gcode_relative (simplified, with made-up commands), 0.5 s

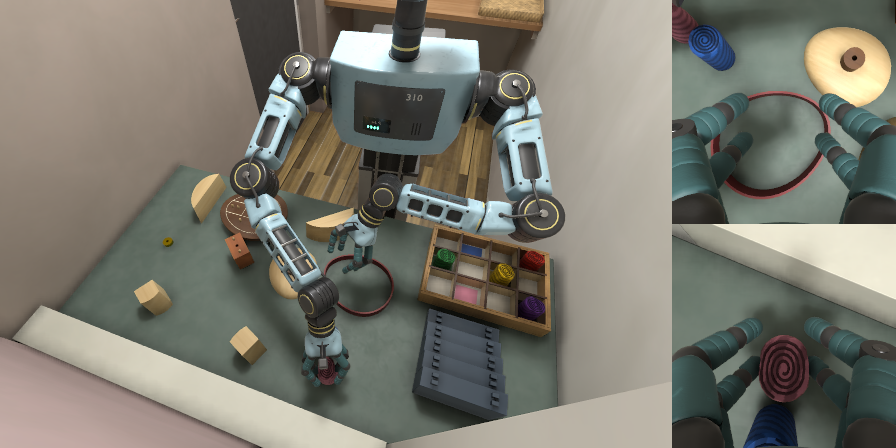R 643 -65 918, 52 16 -84, 29 -96 0, 31, tips 19 -24 131, 19 24 131, -19 25 131, -19 -25 131. L 376 -75 1011, 36 -37 -85, -72 -70 0, 53, tips 19 35 131, 19 -35 131, -19 -35 131, -19 35 131. Base. Camera 786 11 1769, -55 -14 -82, -20 98 -3

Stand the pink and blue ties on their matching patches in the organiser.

T1 G91 G1 X-4.5 Y-16.6 Z107.8 A0.1 B-0.2 C-1.5 S31.2
T1 M100 (middle) 0.0 -2.0 -0.5
T1 M100 (ring) 0.0 1.9 -0.4
T2 G91 G1 X43.5 Y2.2 Z0.7 A0.0 B0.1 C3.2 S53.7
